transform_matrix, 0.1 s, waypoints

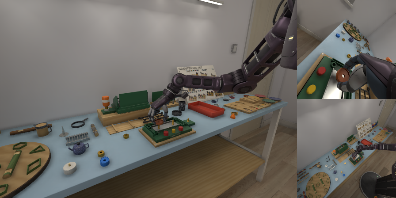R 481 -131 67, 0 0 -100, 65 76 0, 37, tips 13 14 104, 20 63 105, 6 64 105, -8 35 47, -18 35 43. Base. Camera 175 391 355, 55 -79 -29, -82 -57 -1
matrix: -0.763 0.646 -0.004 0.481 0.646 0.763 0.005 -0.131 0.007 0.001 -1.000 0.067; gripper: 0.037; thumb: 0.013 0.014 0.104; index: 0.020 0.063 0.105; middle: 0.006 0.064 0.105; ring: -0.008 0.035 0.047; little: -0.018 0.035 0.043
base: 0.000 0.000 0.000

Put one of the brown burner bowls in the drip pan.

matrix: -0.773 0.634 -0.005 0.481 0.634 0.773 0.001 -0.132 0.004 -0.002 -1.000 0.067; gripper: 0.022; thumb: 0.014 0.032 0.101; index: 0.019 0.053 0.103; middle: 0.005 0.055 0.103; ring: -0.008 0.035 0.048; little: -0.018 0.034 0.044
